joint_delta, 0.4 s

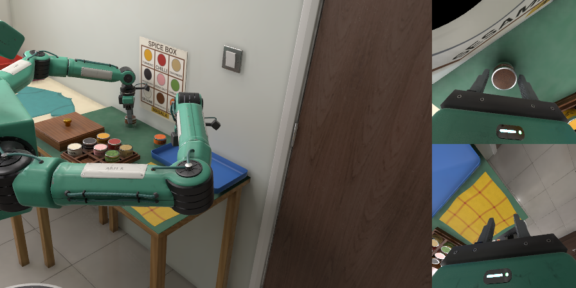R joints 98 44 -88 105 -82 97 -103, 567 -200 178, -1 0 -100, -27 -96 1, 44. L joints 94 53 -104 70 97 -76 -14, 699 473 41, 7 -4 -100, -49 -87 0, 66. Torso joints 540. Camera -32 -1078 814, 56 69 -46, 80 -59 10

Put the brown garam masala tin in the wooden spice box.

L497504502505499507501477
